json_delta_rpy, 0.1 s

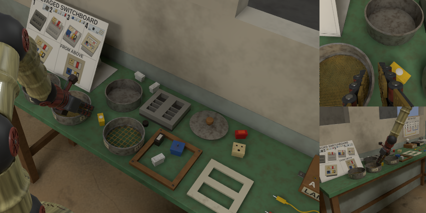R 509 390 63, 60 11 -79, 23 -97 3, 20. Camera -44 -421 1056, 55 44 -71, 67 -75 5

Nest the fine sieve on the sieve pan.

{"arm": {"position": {"x": -0.2, "y": -0.4, "z": -4.1}, "rotation": {"roll": 0.2, "pitch": 0.0, "yaw": -0.1}, "grip": 0.00}}
